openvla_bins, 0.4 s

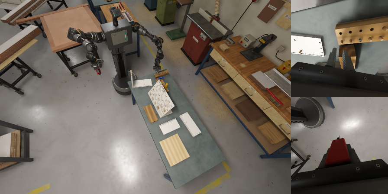R -535 -301 1367, -3 46 89, 33 84 -43, 42. L 169 -360 1875, -2 74 67, 100 0 3, 19. Base. Camera 1575, 4 -48 -88

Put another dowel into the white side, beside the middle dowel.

128 128 128 128 128 128 75 130 128 132 128 127 126 44 128 128 128
